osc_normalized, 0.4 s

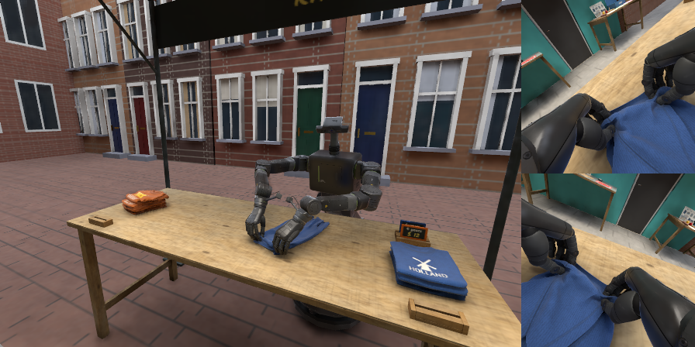R 709 -57 18, -1 26 -97, 100 3 0, 0, tips 17 44 121, 21 59 125, 4 57 124, -12 54 121, -28 56 109. L 726 60 18, -3 -25 -97, -98 21 -3, 0, tips 18 -44 121, 22 -60 125, 4 -58 125, -13 -56 121, -28 -57 109. Base. Camera 1482 567 545, -76 -61 -22, -63 78 0

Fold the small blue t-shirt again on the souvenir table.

[-0.008, -0.002, 0.043, -0.002, -0.015, -0.009, 1.00, 0.005, 0.007, -0.004, 0.000, 0.000, 0.000, -0.001, -0.007, -0.004, 0.003, -0.024, -0.005, 0.000, 0.000, 0.000, -0.009, 0.008, 0.046, -0.005, -0.007, -0.006, 1.00, -0.002, -0.007, 0.001, 0.000, 0.008, -0.001, -0.003, 0.007, 0.001, -0.003, 0.006, -0.001, 0.000, 0.006, 0.000, 0.000, 0.000, 0.000]
